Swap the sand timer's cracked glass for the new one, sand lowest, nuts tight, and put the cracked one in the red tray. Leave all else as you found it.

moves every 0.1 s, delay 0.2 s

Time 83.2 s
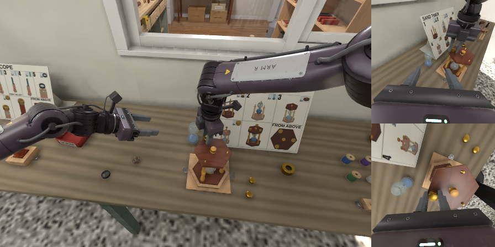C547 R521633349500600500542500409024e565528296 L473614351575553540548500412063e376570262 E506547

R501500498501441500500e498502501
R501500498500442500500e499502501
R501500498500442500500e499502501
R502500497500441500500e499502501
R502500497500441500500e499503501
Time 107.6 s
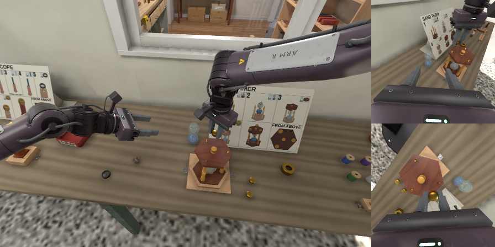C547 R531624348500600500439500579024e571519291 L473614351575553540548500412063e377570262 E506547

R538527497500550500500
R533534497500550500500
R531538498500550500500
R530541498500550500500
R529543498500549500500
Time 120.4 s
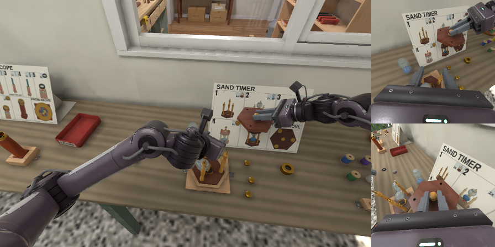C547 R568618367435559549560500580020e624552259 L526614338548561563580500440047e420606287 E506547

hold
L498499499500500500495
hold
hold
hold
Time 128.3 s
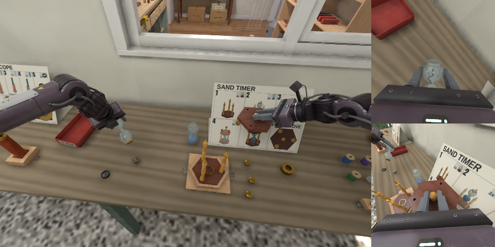C547 R568618366435559549560500580020e624552258 L427635374496587550584475549051e384561281 E506547

L460490508515500511500
L460490507515500511500
L460490507514500511500
L460489507514499511500
L461488507515499511500
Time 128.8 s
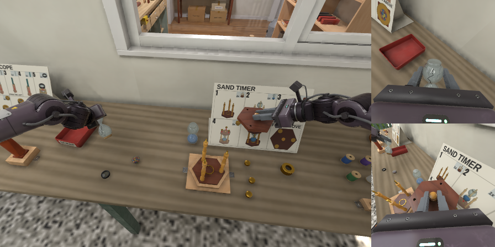C547 R568618367435559549560500580020e625552258 L405630379479568571588482543051e376560269 E506547

L461488507515500512500
L461488507515500512500
L461488506515500511500
L461488506515500511500
L462492506514500512500
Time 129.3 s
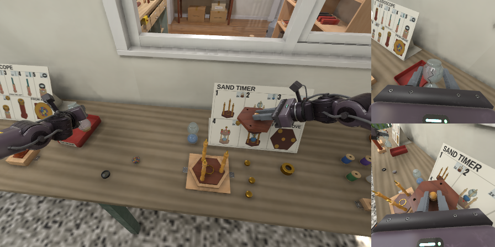C547 R568618367435559549560500580020e625552259 L383624384467540585591490540051e374560261 E506547

L464498506514500512500e508511519
L473515504511500509500
L483531503508500505500
L493536499504500502500
L500527498
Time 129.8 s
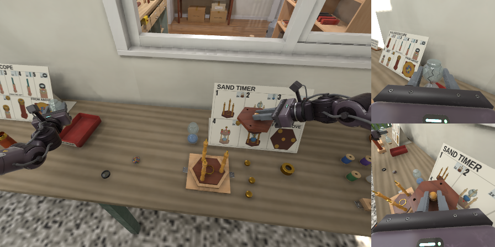C547 R568618367435559549560500580020e625552259 L362627388461510592592500539051e379569270 E506547

L502513498
L501503498
hold
hold
hold
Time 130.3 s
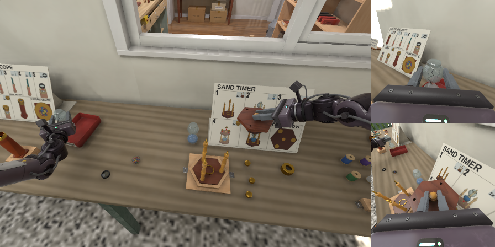C547 R568618366435559549560500580020e625552258 L361637388461507592592500539051e381574273 E506547

hold
L502498500
hold
hold
L501499499
hold
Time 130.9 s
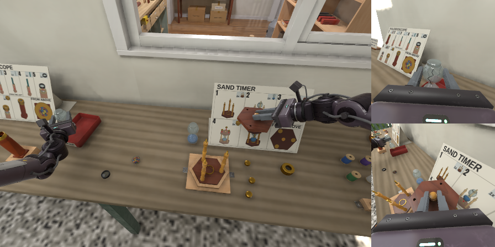C547 R568618367435559549560500580020e625552258 L362637388461507592592500539051e382574273 E506547

hold
L500510498
L501522498
L501526499
L501524499
L501517498
L500509498500499500523
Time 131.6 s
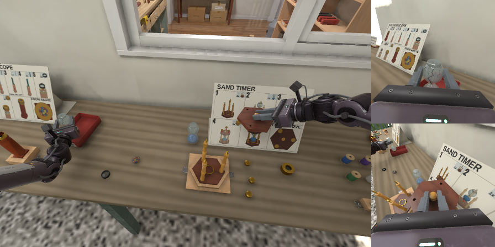C547 R568618367435559549560500580020e625552258 L362645389462507592592500539051e385580276 E506547

L500503499
hold
hold
hold
hold
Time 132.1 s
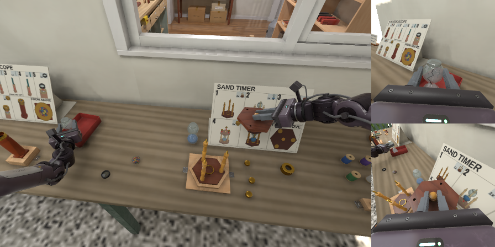C547 R568618367435559549560500580020e625552259 L362650389461507592592500539055e389584278 E506547

L500498498
hold
hold
hold
L503487494
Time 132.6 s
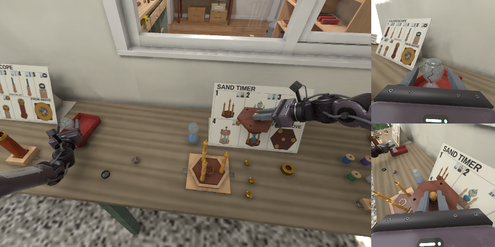C547 R568618367435559549560500580020e625552258 L362651388461507592592500539074e389584278 E506547

L505474488
L506465483
L510463482500501500500
L520467484498503501500
L532474487496506501500
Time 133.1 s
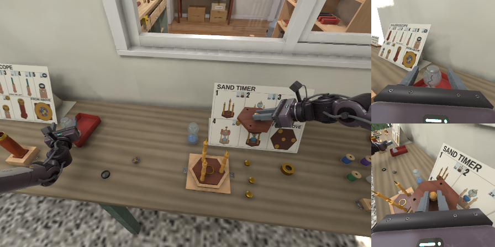C547 R568618366435559549560500580020e625552258 L364640383461508592592500540074e380573270 E506547

L544484492493510501500
L552493496491512501500
L556497497490513501500e497490497
L557497497491513502500
L556497496491513502500
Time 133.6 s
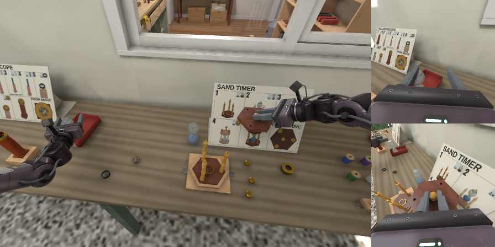C547 R568618367435559549560500580020e625552259 L382631379473517595596505527074e375566263 E506547

L556498495491514501500
L555497495491514501500
L555497495491514501500
L556497495492514501500
L556497495492514501500
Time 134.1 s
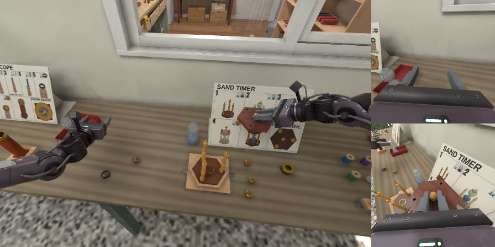C547 R568618367435559549560500580020e625552259 L413630377496533594599510501074e374562262 E506547

L556497495492515501500e506497517
L555497494493515501500
L555497494493515500500
L555497494493515500500
L555496494493514500500
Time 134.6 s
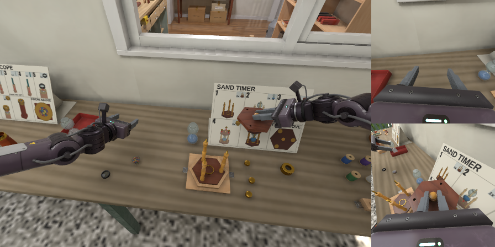C547 R568618367435559549560500580020e624552259 L444628374520547586595511472074e376562269 E506547

L555496494494515500500
L555497494494515500500
L554497493494515500500e522497531
L554495493495515500500
L552498493495515499500
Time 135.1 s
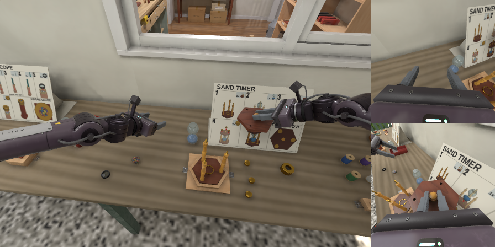C547 R568618367435559549560500580020e624552259 L475627371542557571584506446074e384563282 E506547

L541512496496511499500
L528525500498507500500
L515529501499504500500
L506523502
L501513501
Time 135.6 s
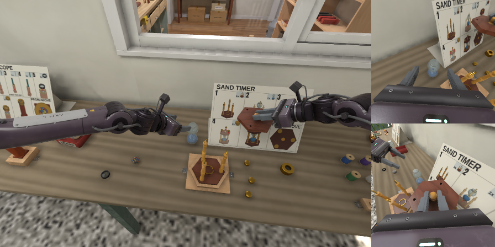C547 R568618367435559549560500580020e624552258 L499632369556562555569501428074e397565295 E506547

L499505499
hold
L499500499
hold
hold
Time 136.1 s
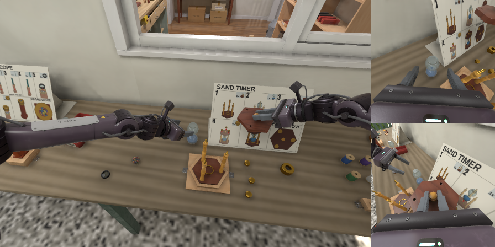C547 R568618366435559549560500580020e624552258 L501639370557562554568500427074e400568297 E506547

hold
hold
L498499498
hold
hold
L499499499
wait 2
L503506503
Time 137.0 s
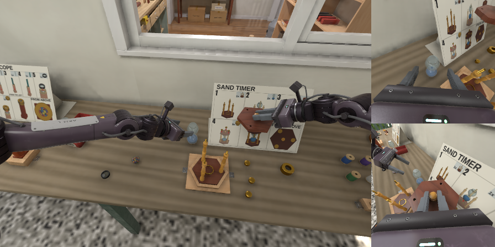C547 R568618366435559549560500580020e624552258 L501639370557562554568500427074e399568297 E506547

L508513508
L511518511
L512518512500500499494
L511515510
L510512508
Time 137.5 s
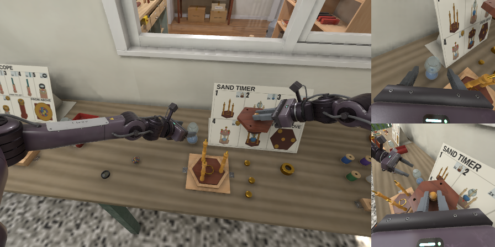C547 R568618367435559549560500580020e624552258 L505646374558562554568500427074e404571299 E506547

R499498498 L509510508
L507509507500500500496
L504505504
hold
hold
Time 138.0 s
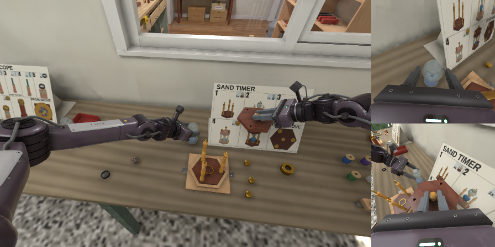C547 R568618366435559549560500580020e624552258 L510652379558562553568500427064e413576303 E506547

L498498499500500500494
hold
L499499499501500500494
hold
L499500498500500500494
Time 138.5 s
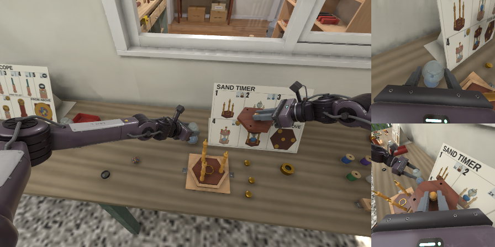C547 R568618366435559549560500580020e624552258 L510652380558562553568500427052e413576303 E506547

hold
L499499499500500500494
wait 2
L499486499
L499473498e495484502
L500462497500499500500
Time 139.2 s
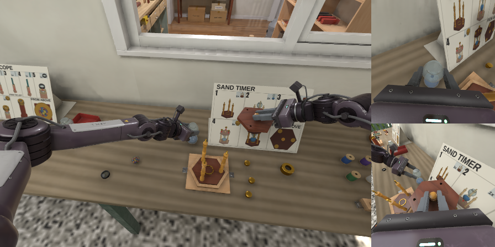C547 R568618366435559549560500580020e624552258 L510652379558562554568500427050e413576303 E506547

L501458494
L503455488500498500500
L505455483500497500500
L507456478500497500500
L509456475500497499500
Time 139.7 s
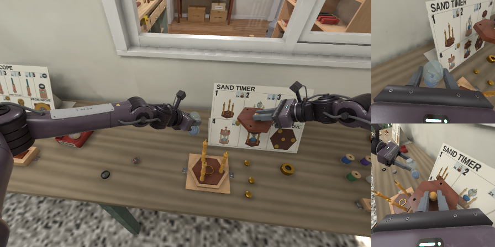C547 R568618366435559549560500580020e624552258 L511631376556562555570500429050e408566303 E506547

L510458472500496499500
L511460470500495500500
L512464466500495500500e508484506
L514468462500496500500e512483509
L515477458500496500500e517487511
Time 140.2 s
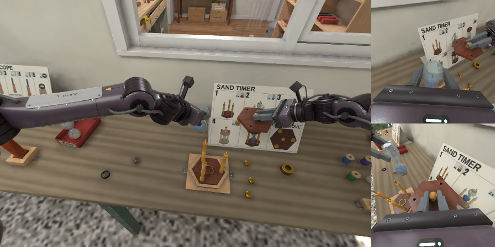C547 R568618366435559549560500580020e624552258 L517608361552561559575500434050e406558303 E506547

L516488456500496500500e523492513
L514505462500496500500
L511521471500497500500
L506533483
L500538494
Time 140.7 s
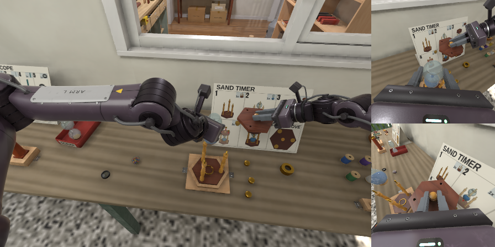C547 R568618367435559549560500580020e624552259 L525603341548561563580500440050e415553308 E506547

L498540498
L498540498e498515498
L499541498e502511499
L499539499
L499532499
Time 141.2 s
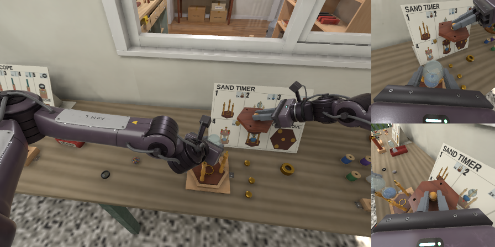C547 R568618366435559549560500580020e624552258 L526625338547562563580500441050e417562308 E506547

L499524498
L499513499
L499505499
hold
hold
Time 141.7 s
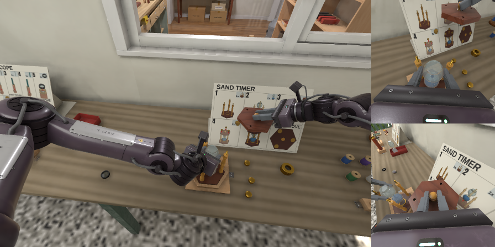C547 R568618366435559549560500580020e624552258 L526639338547561563580500440050e419566308 E506547

hold
L499507499
L499515498
L499515498
L499510499
L499507499
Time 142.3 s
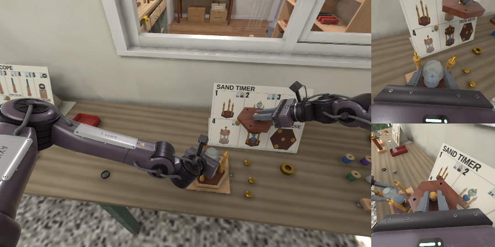C547 R568618367435559549560500580020e624552258 L526643338547562563580500440050e420567308 E506547

L499505498
L499503499
hold
hold
hold
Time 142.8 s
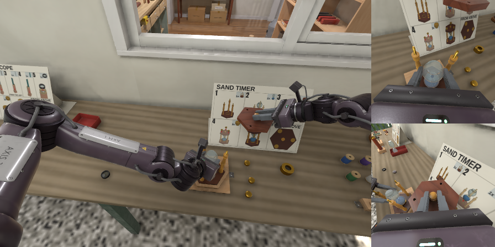C547 R568618367435559549560500580020e624552259 L526646338547561563580500440050e421568309 E506547

L499500499
L499499499500500500514
hold
hold
hold
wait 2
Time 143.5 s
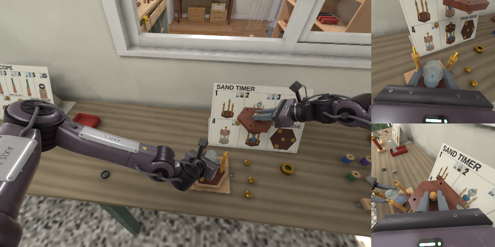C547 R568618367435559549560500580020e624552258 L526646338547562563580500440059e421568308 E506547

hold
hold
L496487496
L493474492
L491466489
R497498497 L491464488
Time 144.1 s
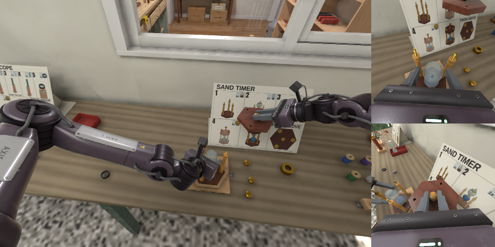C547 R568618366435559549560500580020e624552258 L525643337547561563580500440064e420568308 E506547

R487498491 L487464491500501500500
R475499483 L482466495500503500500
R464499476 L469476504500507499500
R457499471 L457486513501510499500
R453499469 L451489517502511498500
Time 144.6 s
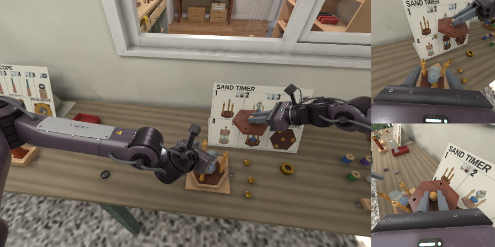C547 R560618362435559549560500580020e624552257 L518624333550561561578500437064e409562304 E506547

R453499468 L451489518502512497500e454490453
R454499469 L452490518502512497500e464490455
R456500470 L453490518502512497500e472494458
R460503472 L454490518502512497500
R467507476 L456491517502511498500
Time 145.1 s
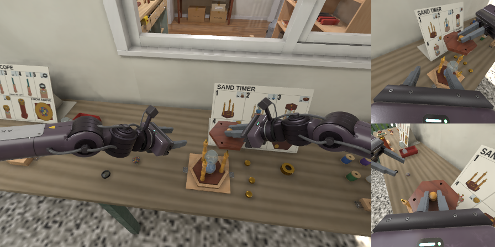C547 R536618346436559549560500580020e627553255 L492619344564557551563499422064e383555281 E506547

R481512486e495503511 L464493513502509498500
R494515495 L474494509501507498500
R500510499 L486496505
R501505498 L497498501500501500500
hold
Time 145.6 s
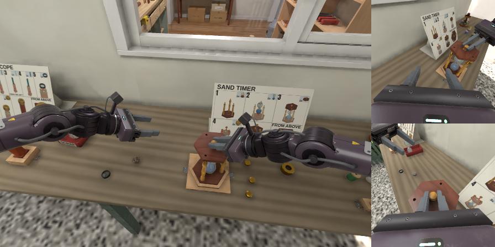C547 R524624338435559549560500580020e625555259 L473614352574553541549500413064e376555266 E506547

L501499498
hold
hold
hold
hold
R502499499 L501500499
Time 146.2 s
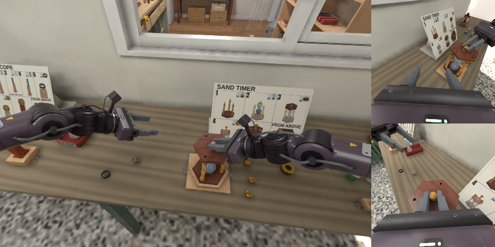C547 R524625338435559549560500580020e624556259 L472614352574553541548500412064e375554266 E506547

R503499499 L502500499
hold
hold
hold
R500501499
R499504499
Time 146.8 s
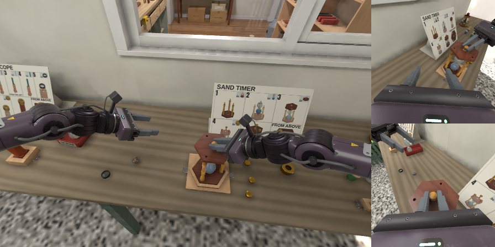C547 R525625338435559549560500580020e624556259 L473615352574553541548500412064e375554266 E506547

R499505498
R500504498
R501502499
hold
hold
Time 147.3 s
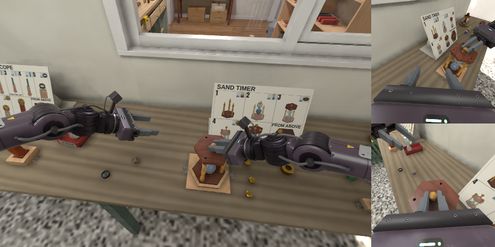C547 R525627338435559549560500580020e624557260 L473615352574553541548500412064e375554266 E506547

R500505499
R500511499
R501511499
R501507499
R500503498
hold
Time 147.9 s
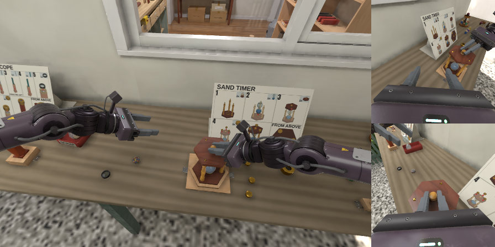C547 R525631338435559549560500580020e624558261 L473615352574553541548500412064e375554266 E506547

hold
hold
R500500499500500500524
hold
hold
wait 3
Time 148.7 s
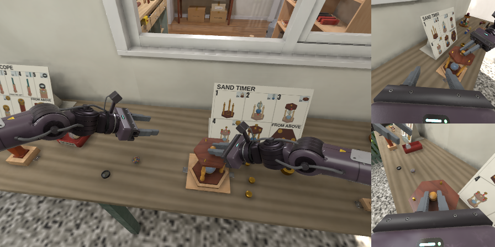C547 R525632338435559549560500580024e623559261 L473615352574553541548500412064e375555266 E506547

hold
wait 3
R501486499
R503473499499501500494
R514473502490507501500
R527482505479515502500
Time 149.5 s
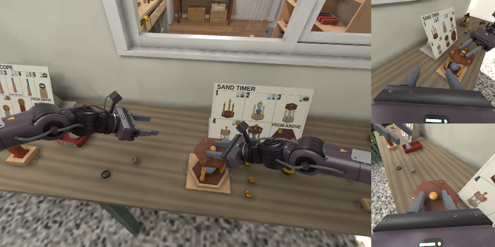C547 R525630338435559549560500580044e624558260 L473615352574553541548500412064e375554266 E506547

R536493508473521501500e499484502 Le500500503
R539505509471524501500e494487509
R537515508471526500500
R534522506471528499500
R529526505474530498500
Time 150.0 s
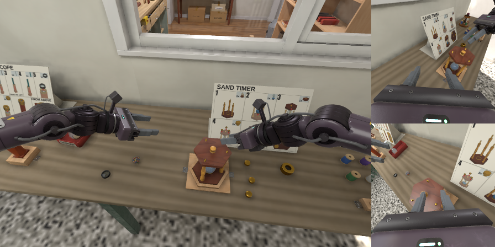C547 R539623342447574541580528553038e625551259 L473614352574553541548500412064e375555267 E506547

R527531504476531496500
R525534503477532495500
R524535503479533494500
R524537503481533492500
R524537502483534491500e473509530
